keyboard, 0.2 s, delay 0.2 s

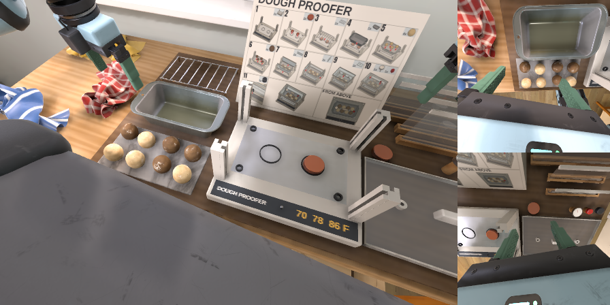R 429 284 318, 0 100 2, 100 0 -6, 66. L -245 289 398, 5 100 7, 83 0 -55, 110. Base. Head 24 57. Camera 502, 0 84 55, 100 0 0

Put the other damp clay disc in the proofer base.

R> d1 f38 w1
